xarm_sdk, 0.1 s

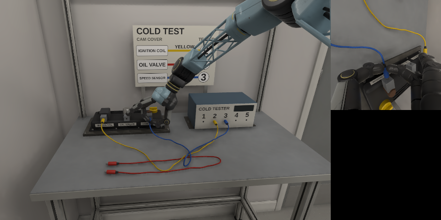R 932 -28 72, 23 50 -84, 57 63 53, 4, tips 0 -16 158, 30 95 177, 0 11 160, -30 94 176. Camera 162 384 498, 77 -50 -39, -54 -84 1
arm.set_servo_cartesian([932.4, -27.6, 72.5, 147.6, -7.9, 143.0])
arm.set_gripper_position(21)
arm.move_thumb(0.0, -16.4, 157.8)
arm.move_index(30.3, 95.0, 176.6)
arm.move_middle(0.0, 10.7, 160.1)
arm.move_ring(-30.3, 94.5, 176.0)

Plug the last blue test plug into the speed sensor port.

arm.set_servo_cartesian([938.9, -31.0, 72.2, 147.6, -7.8, 143.0])
arm.set_gripper_position(0)
arm.move_thumb(0.0, -7.2, 153.0)
arm.move_index(30.3, 94.4, 176.7)
arm.move_middle(0.0, -6.8, 149.1)
arm.move_ring(-30.3, 94.0, 176.4)
